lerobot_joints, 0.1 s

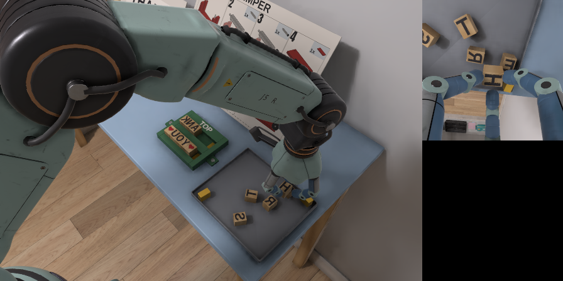R joints 18 30 91 4 50 0, 504 -164 71, 2 0 -100, 94 -35 2, 24, tips 0 -22 146, 18 12 147, -15 8 144. Torso joints 250. Base. Camera 158 -330 687, 40 47 -79, 74 -67 -3
{"j1.pos": 17.8, "j2.pos": 30.0, "j3.pos": 90.5, "j4.pos": 4.3, "j5.pos": 49.7, "j6.pos": 0.3, "grip.pos": 17, "thumb_x.pos": 0.0, "thumb_y.pos": -21.5, "thumb_z.pos": 146.2, "index_x.pos": 18.2, "index_y.pos": 12.2, "index_z.pos": 146.7, "middle_x.pos": -14.9, "middle_y.pos": 8.4, "middle_z.pos": 144.3, "t1.pos": 249.7, "forward.pos": 0.0, "left.pos": 0.0, "turn_left.pos": 0.0}

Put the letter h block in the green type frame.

{"j1.pos": 12.3, "j2.pos": 26.8, "j3.pos": 95.6, "j4.pos": 3.9, "j5.pos": 46.5, "j6.pos": 7.4, "grip.pos": 7, "thumb_x.pos": 0.0, "thumb_y.pos": -18.0, "thumb_z.pos": 144.2, "index_x.pos": 14.3, "index_y.pos": 8.0, "index_z.pos": 144.3, "middle_x.pos": -15.2, "middle_y.pos": 8.8, "middle_z.pos": 144.3, "t1.pos": 249.7, "forward.pos": -0.1, "left.pos": 0.1, "turn_left.pos": 0.0}
